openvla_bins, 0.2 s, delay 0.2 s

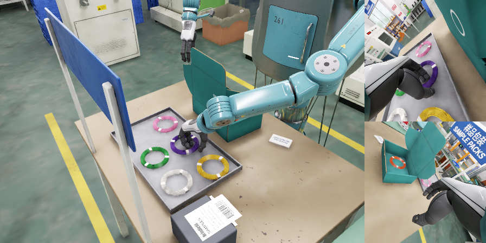R 33 -281 1174, 6 79 61, -31 59 -74, 61, tips 15 9 124, 21 85 125, 4 84 125. L 42 83 933, 6 79 62, 79 34 -51, 28, tips 15 -25 124, 21 -66 126, 4 -69 125. Base. Camera 657, -6 -79 -61

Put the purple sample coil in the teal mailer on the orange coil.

128 128 128 128 128 128 162 128 128 128 128 128 128 128 128 128 128 128 128 128 128 128 39 128 126 128 128 131 128 128 130 128 128 128 128
